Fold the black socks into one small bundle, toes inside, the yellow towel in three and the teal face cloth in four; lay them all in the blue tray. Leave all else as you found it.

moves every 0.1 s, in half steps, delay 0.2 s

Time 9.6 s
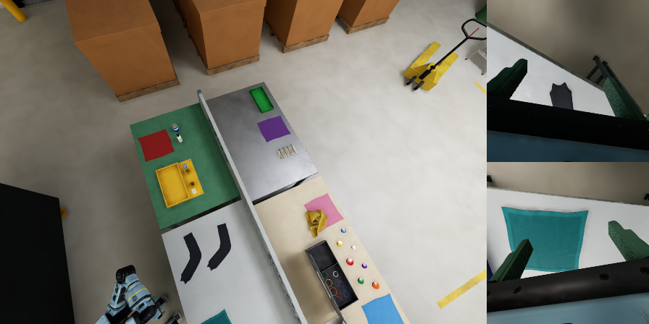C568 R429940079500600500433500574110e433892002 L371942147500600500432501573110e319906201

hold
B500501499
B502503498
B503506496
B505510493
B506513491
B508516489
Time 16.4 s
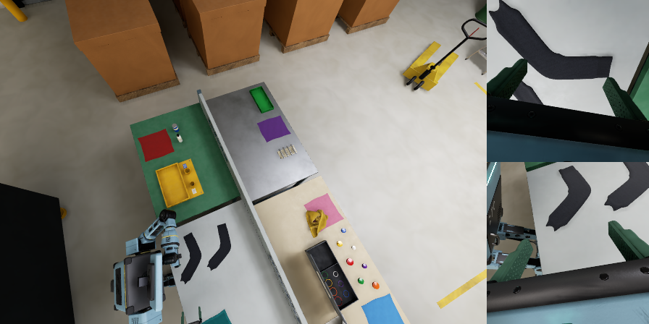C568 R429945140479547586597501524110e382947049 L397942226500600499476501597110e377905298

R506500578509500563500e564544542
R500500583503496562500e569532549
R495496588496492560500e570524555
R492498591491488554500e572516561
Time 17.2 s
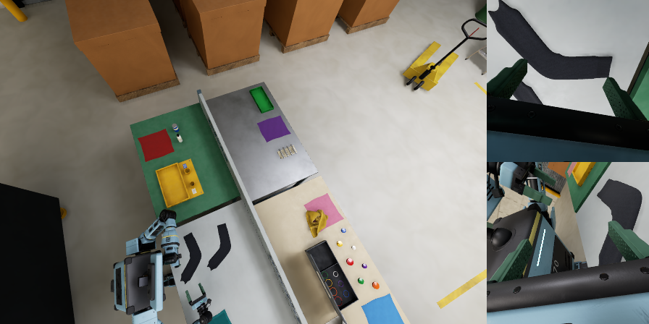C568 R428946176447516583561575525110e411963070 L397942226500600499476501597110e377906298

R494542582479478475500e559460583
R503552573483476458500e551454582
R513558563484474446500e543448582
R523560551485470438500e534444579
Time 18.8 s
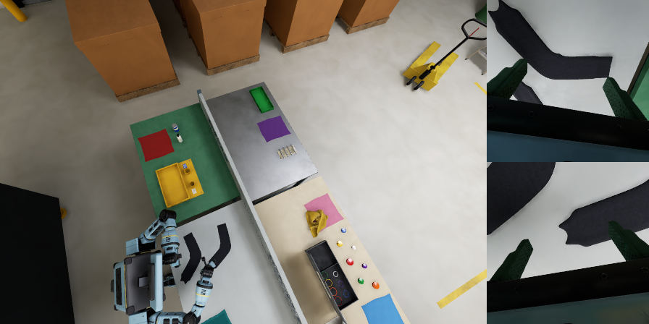C568 R453971207491599507575502566110e434925129 L397942226500600499476501597110e377906298

R514494498492494491500
hold
hold
hold
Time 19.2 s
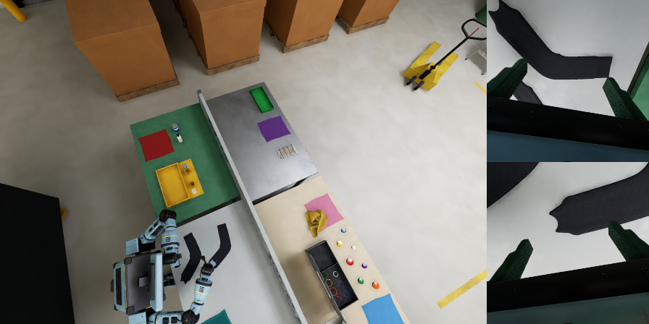C568 R457969206500600500571500571110e432921133 L397942226500600499476501597110e377906298

R500502500500500500493 L519506513500500500493
R500502500500500500485 L539514528500500498485
R500504500 L561522544
R500504500500500500493 L575528556502500498493e498534525
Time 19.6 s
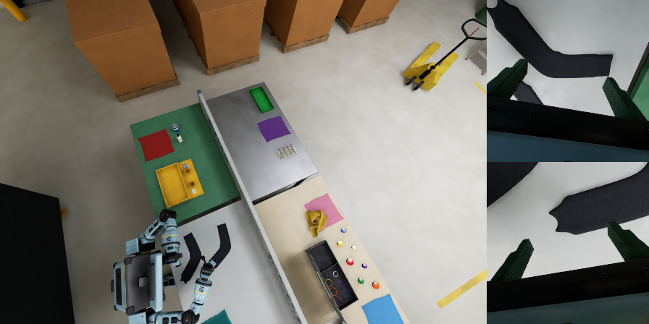C568 R457969206500600500571500571108e432920133 L398942227500600499476501597109e378906299

R500504500 L582532563502500498500e498530521
R500504500500500500493 L584530562501500496493
L586530562
R500504500500500500493 L586530560501500496492
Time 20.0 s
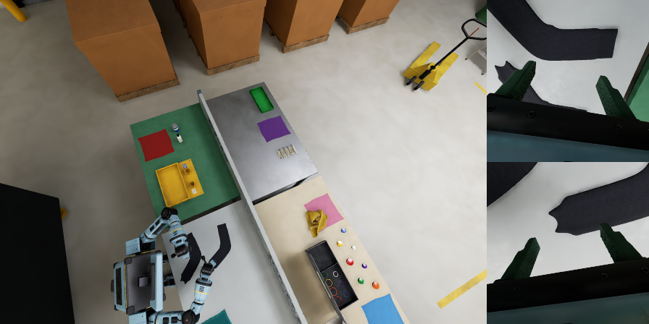C568 R457970206500600500571500571081e432921133 L416949240502600500476500597082e377914304

R500504500 L584530560501500496500
R500504498500500500492 L584530560501500496493e508520501
R500504498 L586532562501500496500e513516494
R500504500500500500493 L586530560501500496492e513516492
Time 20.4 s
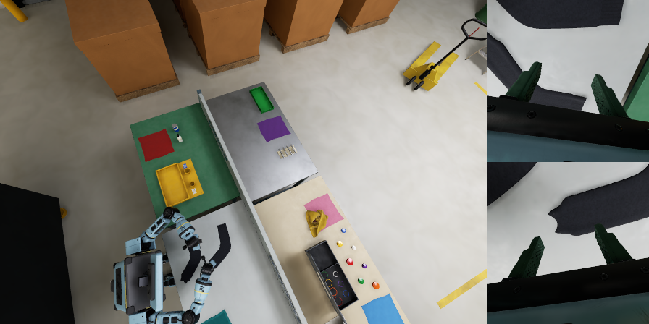C568 R457970206500600500571500571074e432921133 L432955252504600501476500597073e379921306

R502504500 L586530560501500496500
R500504500500500498492 L586530560501500494493
R500504500 L586530560
R500504500500500500493 L585528558501500496493
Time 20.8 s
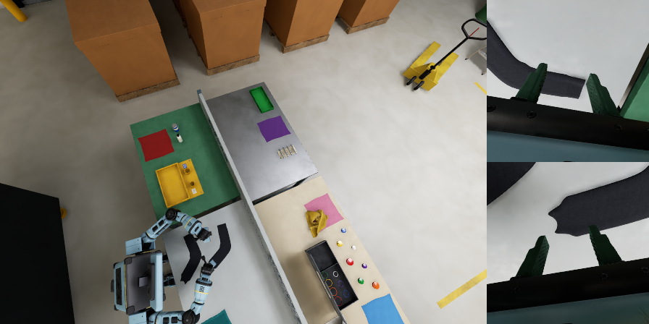C568 R457971206500600500571500571052e433922133 L452963268506600501476500597052e383924304

L583528555501500496500
R500504500 L578528551501502494500
L567524545
R500502500 L553518535501500496500
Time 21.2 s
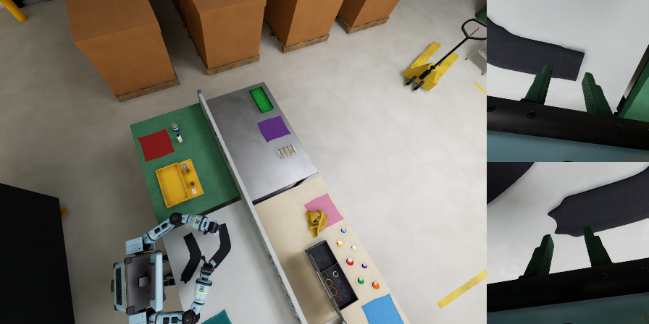C568 R457972206500600500571500571044e433922133 L470969281508600502476500597044e390928296

L534510520
hold
hold
hold
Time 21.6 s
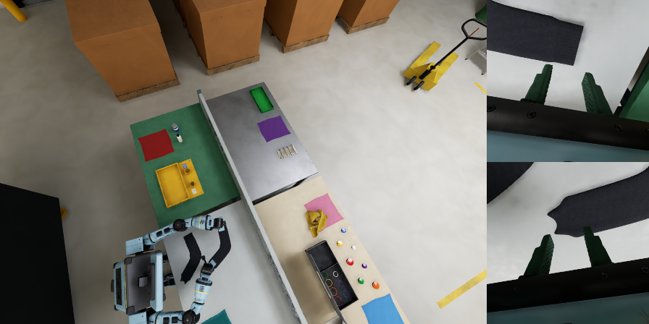C568 R457973206500600500571500571044e433922133 L479973288510600502476500597044e397931283

hold
hold
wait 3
R499520496502498500500 L495518497500498500500
R501542494502496500500 L491540495500496500500
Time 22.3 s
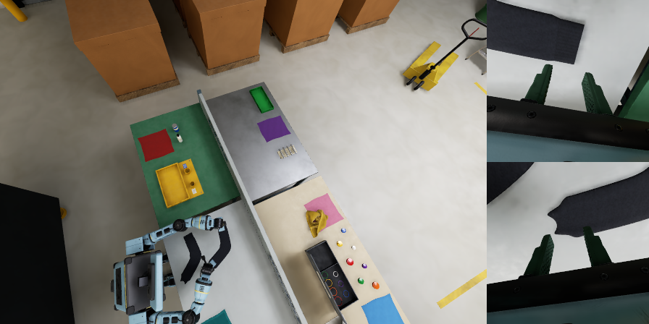C568 R457973206500600500571500571044e433922133 L479973288510599503476500597044e398931283

R503564491500494500500 L487564498500494500500
R505576491500494500500 L486576498500494500500
R503572493500496500500 L487572498500496500500
R501556496500498500500 L491556497500496500500
